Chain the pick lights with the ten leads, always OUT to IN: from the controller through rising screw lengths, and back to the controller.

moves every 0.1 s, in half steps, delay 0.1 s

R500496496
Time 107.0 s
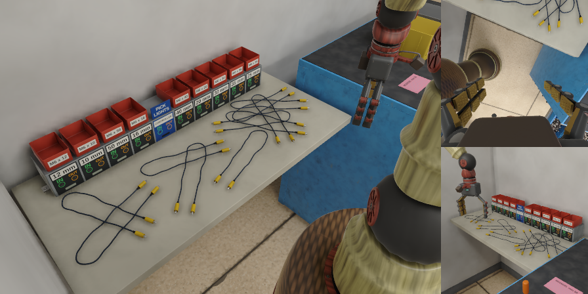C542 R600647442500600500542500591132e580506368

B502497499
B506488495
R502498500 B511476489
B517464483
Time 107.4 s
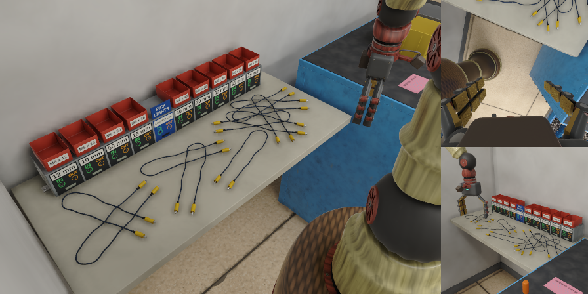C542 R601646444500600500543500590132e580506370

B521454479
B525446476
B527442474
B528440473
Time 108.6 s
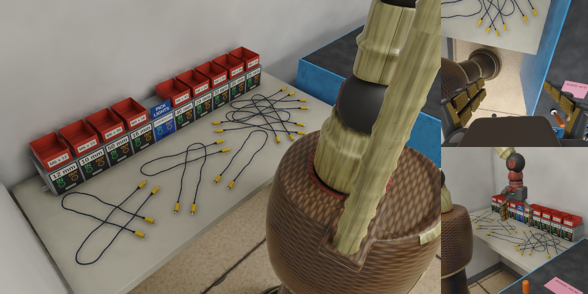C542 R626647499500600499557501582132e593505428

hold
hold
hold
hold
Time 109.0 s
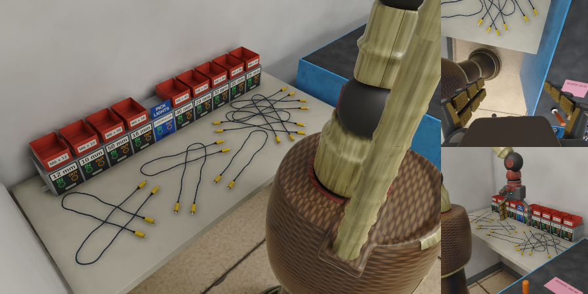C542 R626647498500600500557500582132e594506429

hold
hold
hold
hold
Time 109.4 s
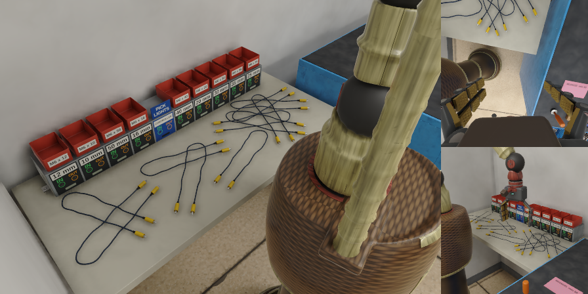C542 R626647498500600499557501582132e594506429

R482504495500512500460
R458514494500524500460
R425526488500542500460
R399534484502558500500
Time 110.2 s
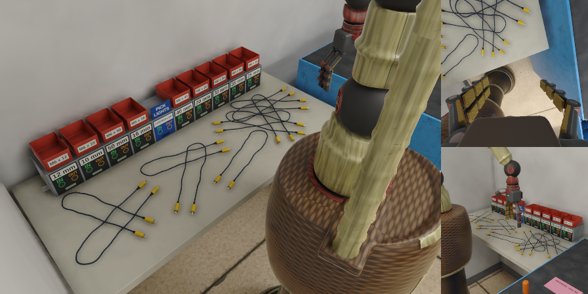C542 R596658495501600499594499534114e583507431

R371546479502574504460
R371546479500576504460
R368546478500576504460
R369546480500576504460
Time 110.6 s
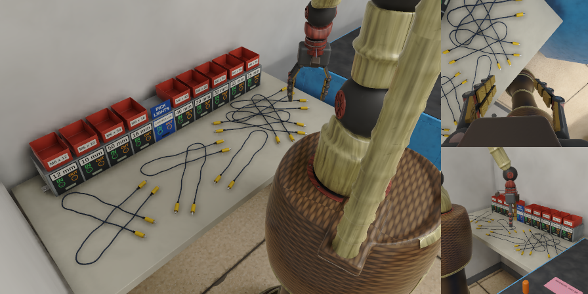C542 R569668491501600500598499480091e572510435

R369544480502574504460
R369546480500574504460
R369546480500576504460
R369546482500574502462
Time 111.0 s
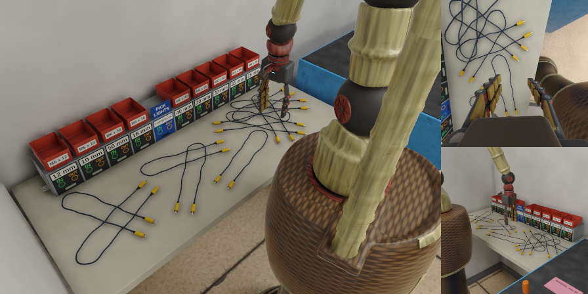C542 R542678487501600500574499433060e558515440

R371550481500566502500
R375558481500552504500
R385568483502532504500
R397570484
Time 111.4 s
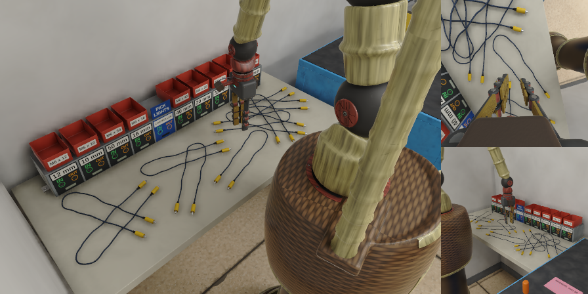C542 R516690484501600500539499408026e540525444

R419560487500502504500
R445542491
R474520496
hold
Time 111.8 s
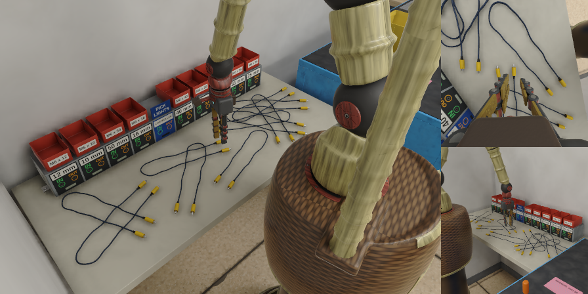C542 R501701482501600500537500407027e527536447

hold
hold
hold
hold
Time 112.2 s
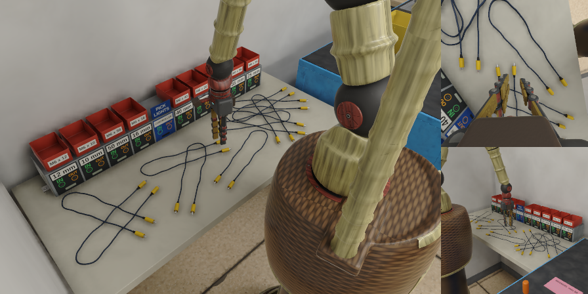C542 R501702482500600500537500407027e526536447

R500496498
hold
hold
R502496498
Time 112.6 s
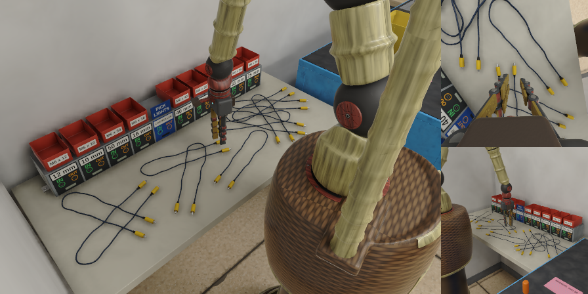C542 R501701482500600500537500407027e526536447

hold
hold
R502518500500502500500
R506540500
R508558500500504498500
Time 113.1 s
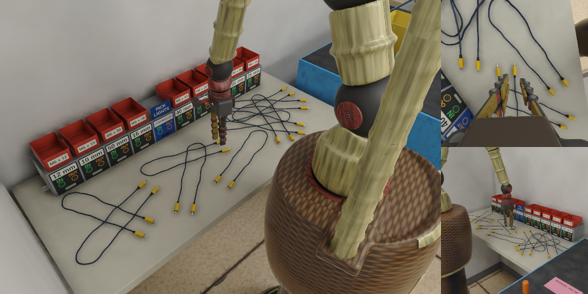C542 R501704482500600500536500407027e526537448

R504562504502504500473
R504550500
R502532498
R502510498
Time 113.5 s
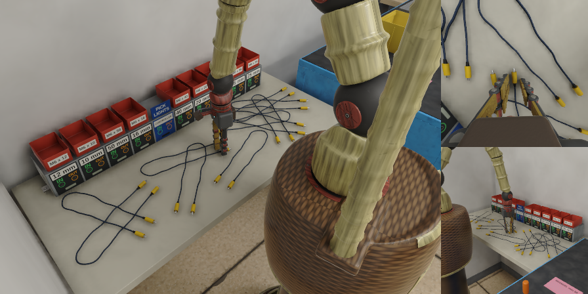C542 R502716483500600500535500406026e523547453

R502502496
hold
hold
R500478498500492500500
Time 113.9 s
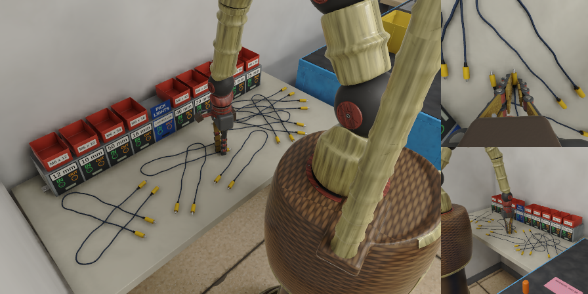C542 R502717482500600500535500406012e523549454

R498454500500482500500
R492432502500466500500
R484428503500450500500
R463448510500432500500
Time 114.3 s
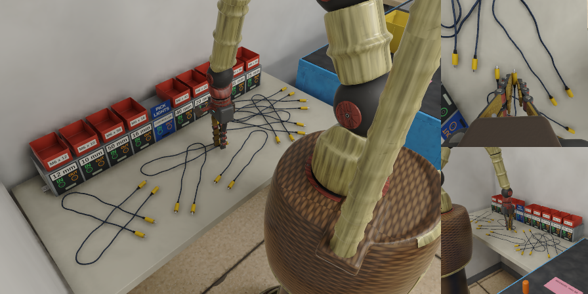C542 R501708483500600500550500414011e524543451

R443474517500416498500
R425496522498402498500
R415498527500392500500
R415500527500390500500
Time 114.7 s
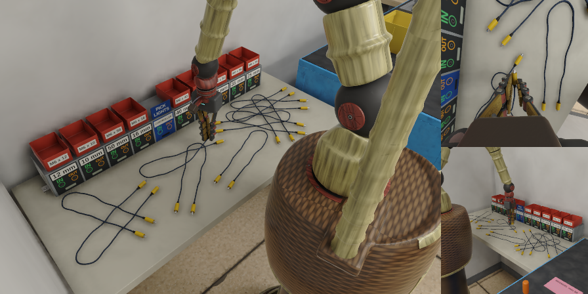C542 R488703487501600500591499459011e520541449

R417498527500390502500
R419500527500392502500
R424502530500400502500
R434512534500422502500
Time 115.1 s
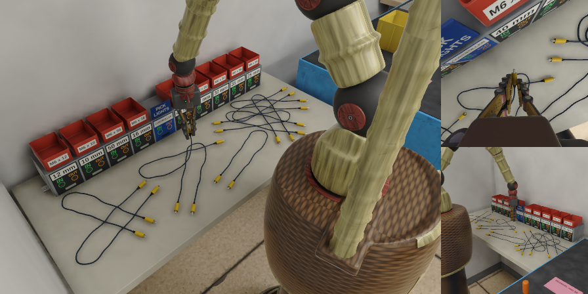C542 R471704493501600500594499535011e512547450

R446520537500446502500
R464520532502470502500
R481512521502484502500
R494504508
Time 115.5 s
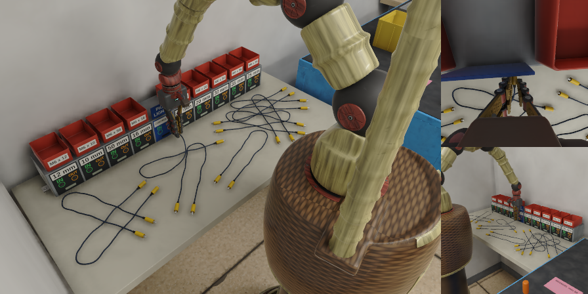C542 R460708500501600500576500565011e506556453

hold
hold
hold
hold
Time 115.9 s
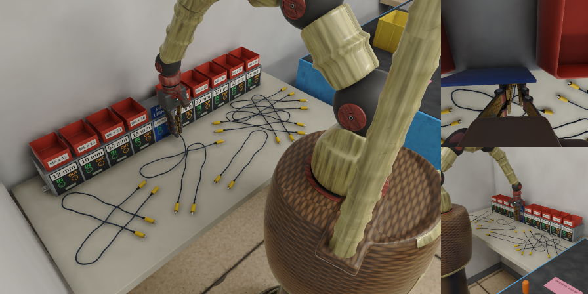C542 R460709501500600500575500566011e506557453

R496496504500498498500
R492492508498494498500
R490492509
R492496508
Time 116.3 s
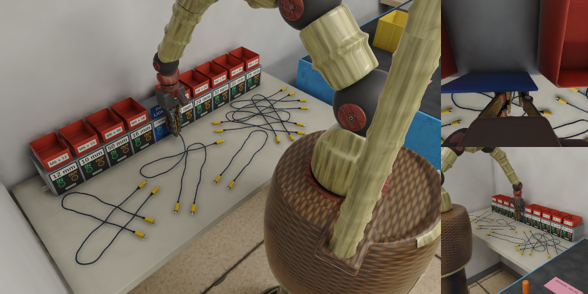C542 R459708502501600499573500568011e505558454

R492496508502500502500
R491492511
R489490513504500504500
R487490515
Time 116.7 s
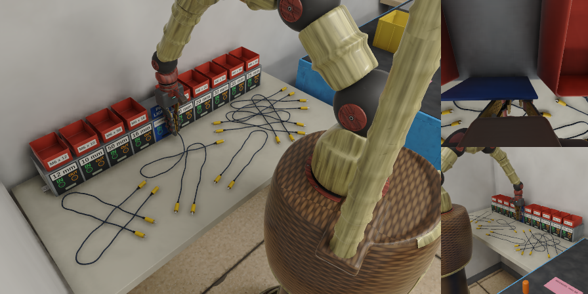C542 R458709503501600499573500568011e505559454

R485488517
R483488519
R481486521506500506500
R479486523
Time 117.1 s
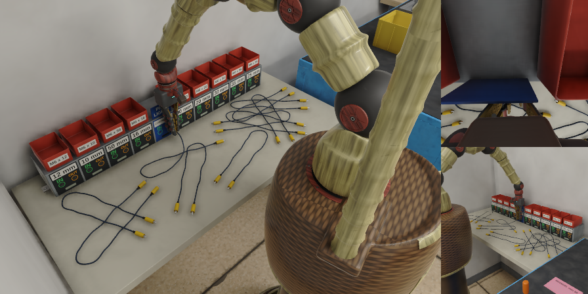C542 R457709504502600498573500568011e504560455

hold
hold
R494490508504500504515
R500494500502500502500
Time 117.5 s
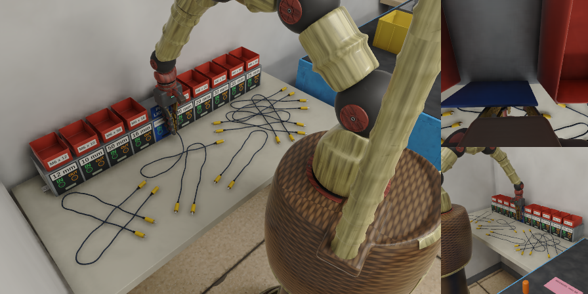C542 R457709504501600499573500568011e504561455

R502496498
hold
hold
R506494496500500500500
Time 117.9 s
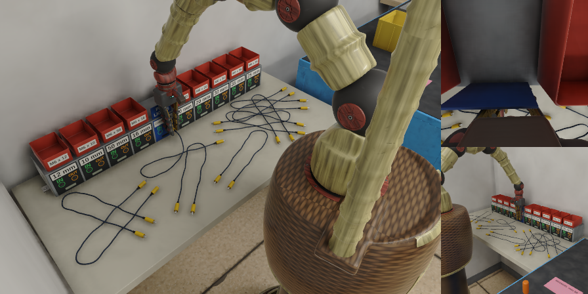C542 R456709505501600500573500568024e504560455

hold
hold
hold
hold
hold
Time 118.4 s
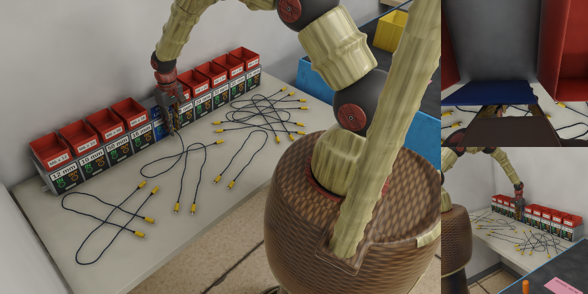C542 R457708504501600500573500568026e505560454

hold
R504494496
hold
R502496498
hold
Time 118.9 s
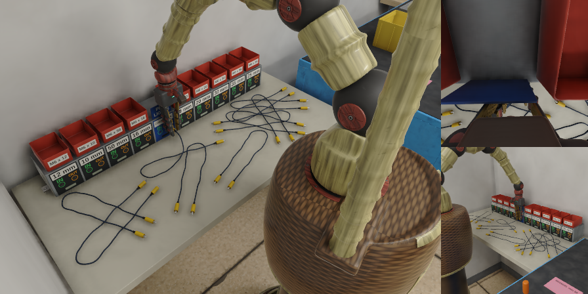C542 R457708504501600500573500568026e505559454

hold
R510476491500504500500
R519456483500510500500
R533450480500528502500
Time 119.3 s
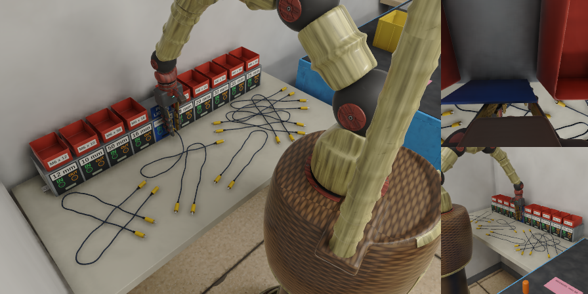C542 R457707504501600499574500568026e505558454

R547464479500550500500
R563484482500578500500
R571498484500600500500
R577506484500612500500
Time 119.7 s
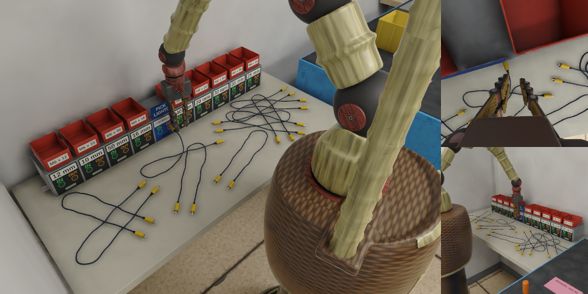C542 R466700500500600500592500539026e511548451

R577504484500614500500
R579504483500614500500
R579504483500614500500
R575504484500608500500
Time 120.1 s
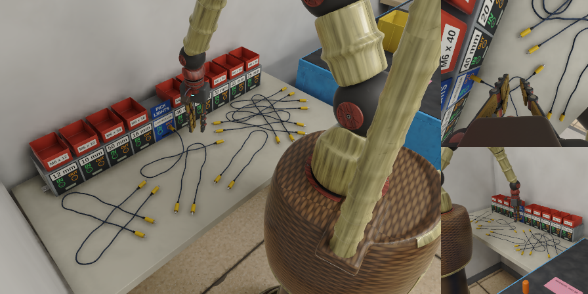C542 R482702497500600500592500461026e518544452

R567504484500596500500
R549502487500574498500
R533500490500550498500
R514498495500524500500
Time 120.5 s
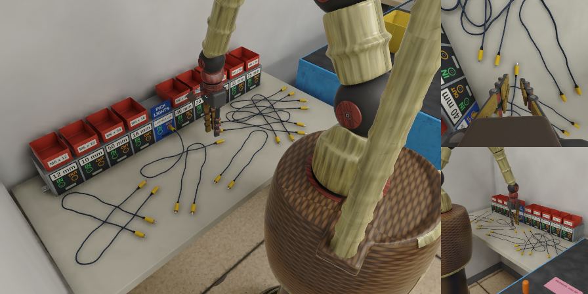C542 R496703494500600500547500412026e525541453

R506498496500508500500
hold
hold
R500512498500496500500
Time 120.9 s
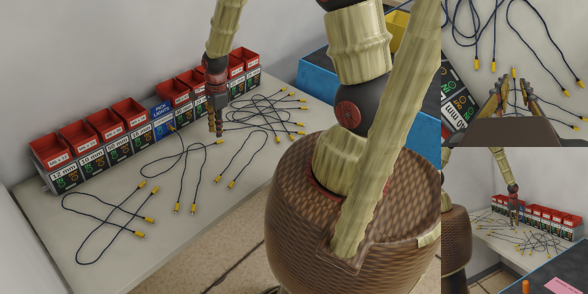C542 R498703494500600500536500407026e526541453

R498532498500494500500
R498550498500494500500
R498554500500494500474
R500546498
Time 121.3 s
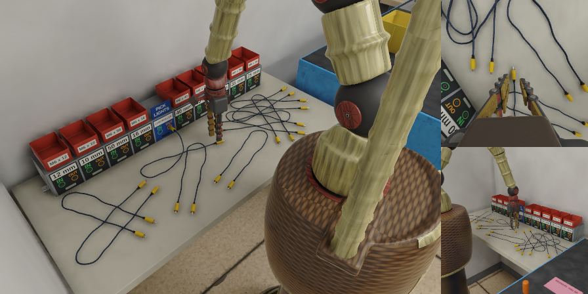C542 R497709494500600500539500408026e524546455

R502530496
R502510496
hold
hold
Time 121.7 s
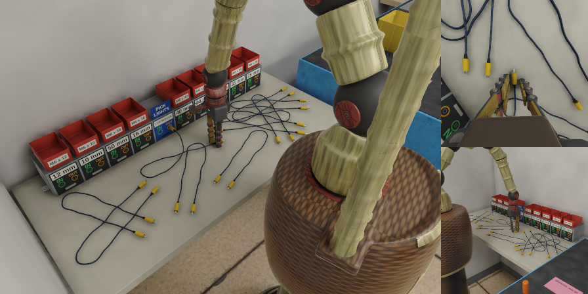C542 R497717494500600500541500409021e522552458

hold
hold
hold
R500476498500492500500
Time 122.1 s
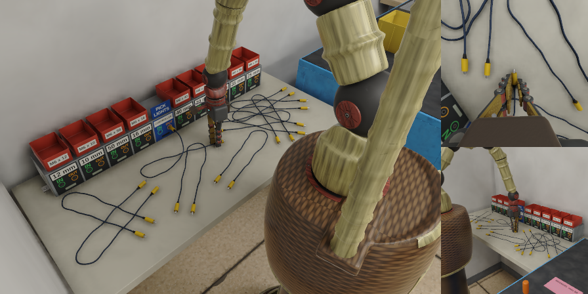C542 R497717494500600500541500409011e522552458

R498454498500484500500
R492432494502472500500
R481430483500464500500
R452446467500458500500
